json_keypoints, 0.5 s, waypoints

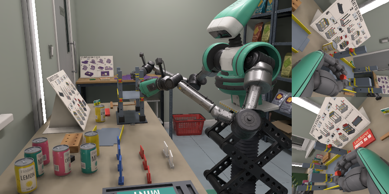R 530 -328 1046, 4 100 0, 91 -4 -42, 4, tips 15 38 124, 24 59 125, 7 55 125, -10 43 56, -22 42 51. L 529 11 1046, 4 -100 2, -90 -3 43, 5, tips 16 -36 124, 25 -57 126, 7 -55 125, -10 -42 57, -22 -41 52. Base. Camera 674 1256 1229, -12 -97 -20, -99 13 -2
{"right": {"points": [524.8, -448.3, 1046.4, 518.8, -327.9, 1051.2, 540.5, -328.8, 1041.1], "thumb": [15.2, 38.0, 124.4], "index": [23.9, 59.3, 125.5], "middle": [6.5, 54.6, 125.3], "ring": [-10.0, 43.1, 56.0], "little": [-22.0, 42.1, 50.9]}, "left": {"points": [524.4, 130.9, 1044.2, 517.8, 10.7, 1051.8, 540.5, 11.4, 1041.1], "thumb": [15.8, -35.6, 124.2], "index": [24.5, -56.6, 126.1], "middle": [6.7, -54.7, 124.7], "ring": [-10.2, -42.4, 56.6], "little": [-21.7, -41.1, 51.7]}, "base": [0.0, 0.0, 0.000]}

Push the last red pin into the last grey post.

{"right": {"points": [522.7, -433.0, 1047.8, 521.6, -312.7, 1051.7, 539.7, -313.9, 1043.3], "thumb": [17.2, 48.0, 121.4], "index": [21.9, 50.4, 122.2], "middle": [6.8, 53.3, 124.8], "ring": [-10.2, 43.0, 55.9], "little": [-21.6, 42.2, 50.8]}, "left": {"points": [521.0, 113.0, 1044.4, 519.8, -7.2, 1050.8, 537.9, -6.2, 1042.3], "thumb": [18.6, -45.1, 121.4], "index": [21.8, -48.7, 123.4], "middle": [6.7, -53.4, 124.1], "ring": [-10.6, -41.9, 57.0], "little": [-21.0, -40.3, 52.5]}}
